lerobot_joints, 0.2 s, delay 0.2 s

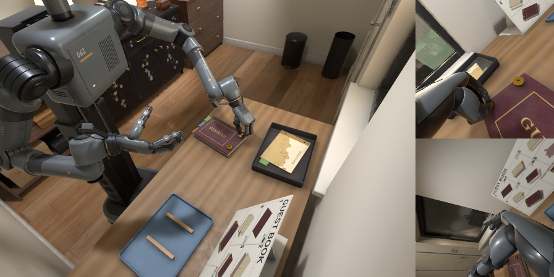R joints -33 23 7 134 -89 33 -127, 429 -171 364, 41 89 21, 87 -32 -38, 96, tips 17 -13 122, 29 106 123, 6 107 125, -18 107 121. L joints 40 51 -66 93 41 -38 35, 609 146 51, -2 -2 -100, -88 47 1, 3, tips 20 -39 121, 25 -60 123, 6 -56 122, -13 -42 57. Torso joints 743. Camera 716 -585 812, -24 64 -73, 95 30 -5
{"right_j1.pos": -33.0, "right_j2.pos": 22.7, "right_j3.pos": 7.5, "right_j4.pos": 134.0, "right_j5.pos": -89.0, "right_j6.pos": 32.9, "right_j7.pos": -127.4, "right_grip.pos": 100, "right_thumb_x.pos": 16.8, "right_thumb_y.pos": -12.7, "right_thumb_z.pos": 121.9, "right_index_x.pos": 29.1, "right_index_y.pos": 106.0, "right_index_z.pos": 123.5, "right_middle_x.pos": 5.6, "right_middle_y.pos": 107.0, "right_middle_z.pos": 124.6, "right_ring_x.pos": -18.0, "right_ring_y.pos": 106.8, "right_ring_z.pos": 121.1, "left_j1.pos": 40.0, "left_j2.pos": 50.7, "left_j3.pos": -66.3, "left_j4.pos": 92.8, "left_j5.pos": 41.1, "left_j6.pos": -37.9, "left_j7.pos": 34.9, "left_grip.pos": 3, "left_thumb_x.pos": 19.7, "left_thumb_y.pos": -38.6, "left_thumb_z.pos": 121.1, "left_index_x.pos": 24.7, "left_index_y.pos": -59.8, "left_index_z.pos": 123.1, "left_middle_x.pos": 5.6, "left_middle_y.pos": -56.5, "left_middle_z.pos": 122.0, "left_ring_x.pos": -13.5, "left_ring_y.pos": -41.8, "left_ring_z.pos": 56.7, "t1.pos": 742.9}

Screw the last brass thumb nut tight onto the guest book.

{"right_j1.pos": -32.7, "right_j2.pos": 22.8, "right_j3.pos": 7.5, "right_j4.pos": 133.9, "right_j5.pos": -89.2, "right_j6.pos": 32.9, "right_j7.pos": -127.0, "right_grip.pos": 100, "right_thumb_x.pos": 16.8, "right_thumb_y.pos": -12.7, "right_thumb_z.pos": 121.9, "right_index_x.pos": 29.1, "right_index_y.pos": 105.9, "right_index_z.pos": 123.5, "right_middle_x.pos": 5.6, "right_middle_y.pos": 107.0, "right_middle_z.pos": 124.6, "right_ring_x.pos": -18.0, "right_ring_y.pos": 106.8, "right_ring_z.pos": 121.1, "left_j1.pos": 38.5, "left_j2.pos": 49.5, "left_j3.pos": -65.2, "left_j4.pos": 92.7, "left_j5.pos": 37.1, "left_j6.pos": -40.0, "left_j7.pos": 39.4, "left_grip.pos": 14, "left_thumb_x.pos": 17.0, "left_thumb_y.pos": -28.2, "left_thumb_z.pos": 122.6, "left_index_x.pos": 25.7, "left_index_y.pos": -67.9, "left_index_z.pos": 124.2, "left_middle_x.pos": 5.6, "left_middle_y.pos": -68.2, "left_middle_z.pos": 124.1, "left_ring_x.pos": -13.5, "left_ring_y.pos": -40.1, "left_ring_z.pos": 65.0, "t1.pos": 742.6}
